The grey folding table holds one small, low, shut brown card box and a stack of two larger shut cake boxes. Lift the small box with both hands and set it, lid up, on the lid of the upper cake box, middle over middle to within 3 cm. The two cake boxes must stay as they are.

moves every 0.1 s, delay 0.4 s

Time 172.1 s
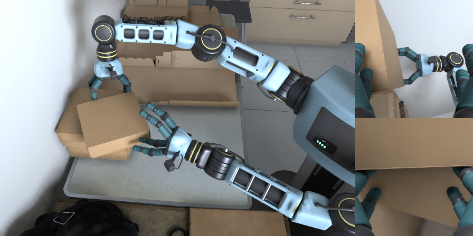C548 R446664424496597476408487463095t519444632i519555631m481556631r481444631e524623439 L478649376410485541521403511112t519566631i519434631m481436632r481566631e595656317

R528448474506488520500t498505501i500500499 L559491476
R540458456514483517500i500500499e534472526 L568490478m500495498
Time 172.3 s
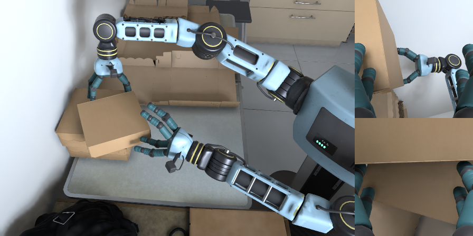C548 R444662427490596474409480463112t520431631i519564633m481565631r481435631e526622443 L480648374410484541522403510112t519566631i519434631m481441634r481566631e596655313

R548470445520480513500e528470508 L574490481
R552485439524478508500e520468491 L575490484
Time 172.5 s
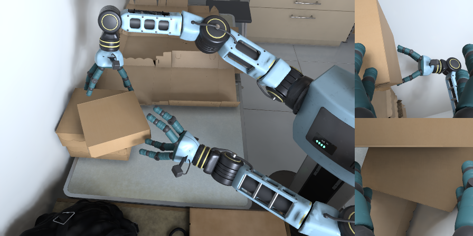C548 R444656428483595472411473462112t520429630i519566632m481566631r481434631e528620446 L484648372410483541522403509112t519566631i519434631m481440633r481566631e597655309

R553497438526477504500e514469479 L573492486
R553509438526477501500e507474472 L565492489
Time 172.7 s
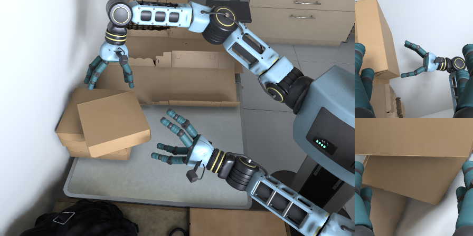C548 R448648423475593474418465455112t519433631i519566632m481566631r481434631e534616453 L494646368410483540523403509112t519566631i519434631m481436632r481566631e601651299

R552519439526476500500e496486471 L555494490
R548531443523477499500e488496472 L541495492
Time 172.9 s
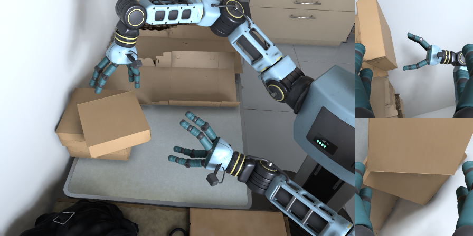C548 R456643414470594483426466442112t518434631i519566631m481566631r481434631e539611456 L506645364410483540523403509112t519566631i519434631m481435631r481566631e607647289

R543541449520479499500e482505475 L529497495
R531547464514484499500e482509481 L517498497
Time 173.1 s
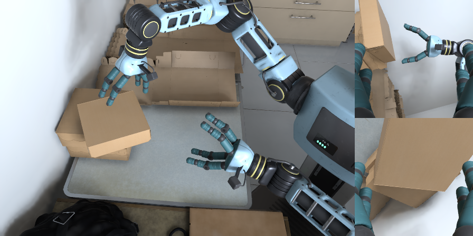C548 R464643404469595493435474428112t518434631i519566631m481566631r481434631e542606453 L518644362410483540522403509112t519566631i519434631m481434631r481566631e613644282

R518546479508490499500
R497533495 L504499500
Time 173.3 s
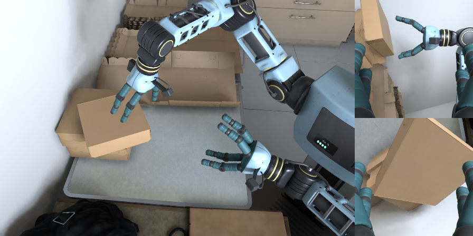C548 R474647392469595506448488415112t518434631i519566631m481566631r481434631e541602447 L528643360410483541522403509112t519566631i519434631m481434631r481566631e621641276

R479519507
R469507514500502499500
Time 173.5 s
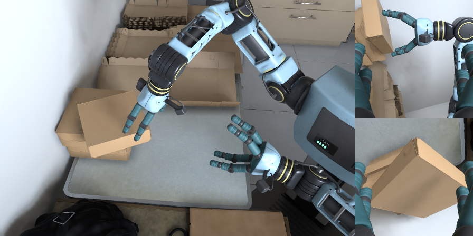C548 R479653386468594511455495411112t518434631i519566631m481566631r481434631e540602445 L530642360410483541522403509112t519566631i519434631m481434631r481566631e622641275

R466502516500506499500
R466500516500511500500
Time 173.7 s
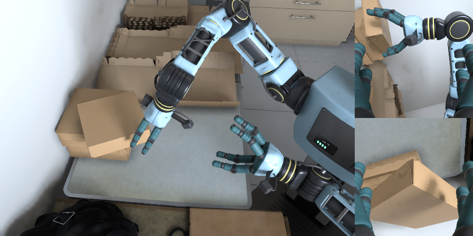C548 R481660383468594514460499408112t518434631i519566631m481566631r481434631e538604442 L532642359410483541522403509112t519566631i519434631m481434631r481566631e624641274

R466499516500516501500
R465499518500520501500
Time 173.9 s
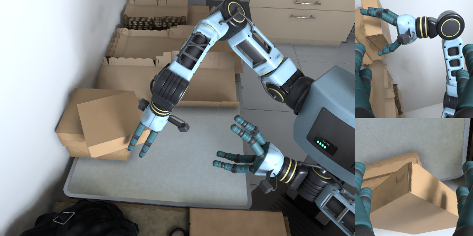C548 R477663384468594514461500408112t518434631i519566631m481566631r481434631e536606442 L532642359410483541522403509112t519566631i519434631m481434631r481566631e624641274

R464498519500522501500e485513478
R465499519500522501500e484515477
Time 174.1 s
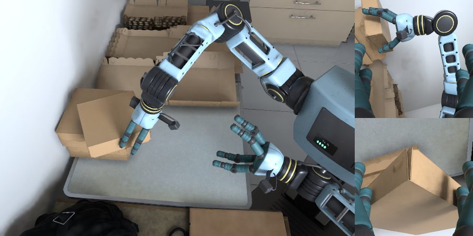C548 R470664388470594515456500410112t518434631i519566631m481566631r481434631e534607440 L532642359410483541522403509112t519566631i519434631m481434631r481566631e624641274

R468499517500520501500
R475499514500516501500
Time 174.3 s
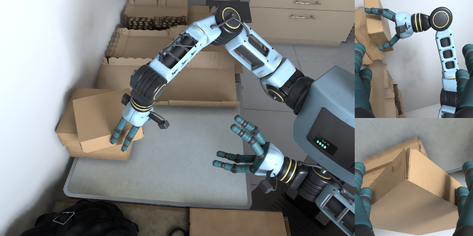C548 R464664391472594518447500415112t518434631i519566631m481566631r481434631e532608437 L532642359410483541522403509112t519566631i519434631m481434631r481566631e624641274

R482499510501511501500
R490499506501507501500
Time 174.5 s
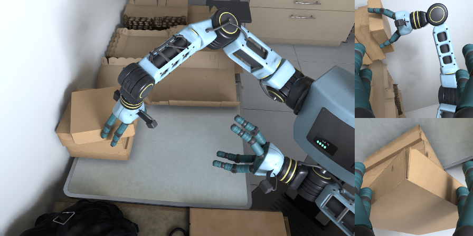C548 R459663393474594521439500421112t518434631i519566631m481566631r481434631e531609435 L532642359410483541522403509112t519566631i519434631m481434631r481566631e624641274

hold
R500499501500501501500
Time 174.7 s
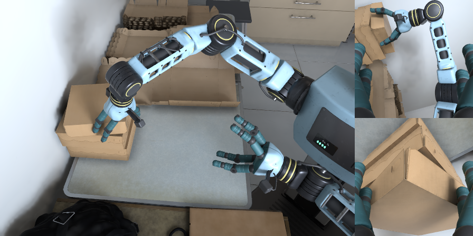C548 R453664397477594524429500430112t518434631i519566631m481566631r481434631e527613430 L532642359410483541522403509112t519566631i519434631m481434631r481566631e624641274

hold
hold
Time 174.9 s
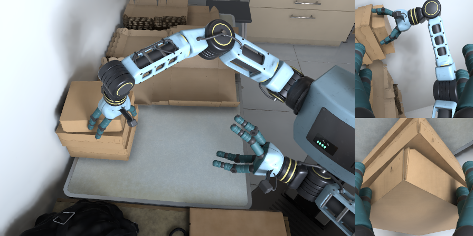C548 R451664398478594526425501433112t518434631i519566631m481566631r481434631e526614427 L532642359410483541522403509112t519566631i519434631m481434631r481566631e624641274

hold
R509497492
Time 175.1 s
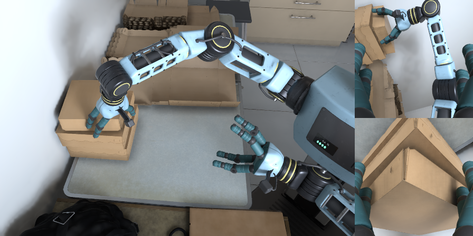C548 R450664398478594526425501434112t518434631i519566631m481566631r481434631e526614427 L532642359410483541522403509112t519566631i519434631m481434631r481566631e624641274

R517493482e501499499
R526479472e504493494
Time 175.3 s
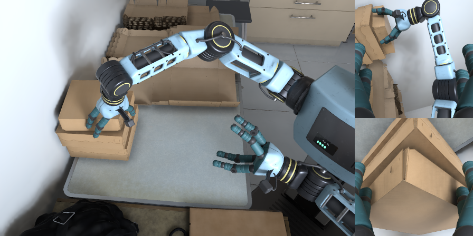C548 R450664398478594526425500434112t518434631i519566631m481566631r481434631e526614427 L532642359410483541523403509112t519566631i519434631m481434631r481566631e624641274

R530466467e505491490
R530456468e506489485
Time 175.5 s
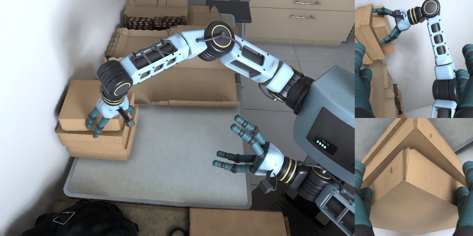C548 R451664398478594526425500434112t518434631i519566631m481566631r481434631e527614427 L532642359410483541522403509112t519566631i519434631m481434631r481566631e624641274

R526454473e506489482
R519461481
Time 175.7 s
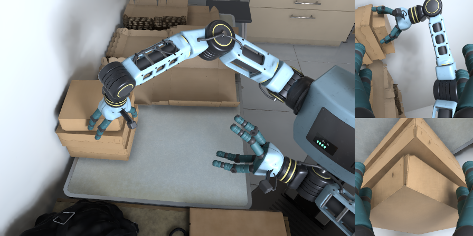C548 R453662395477594526425500434112t518434631i519566631m481566631r481434631e527613427 L532642359410483541522403509112t519566631i519434631m481434631r481566631e624641274

R513471487
R508483493
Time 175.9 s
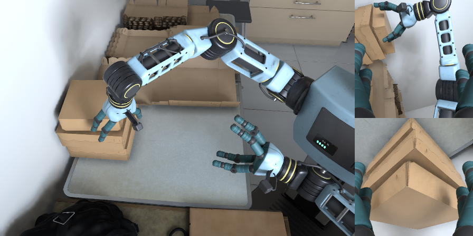C548 R459655388477594526425500434112t518434631i519566631m481566631r481434631e528611425 L532642359410483541523403509112t519566631i519434631m481434631r481566631e624641274

hold
hold
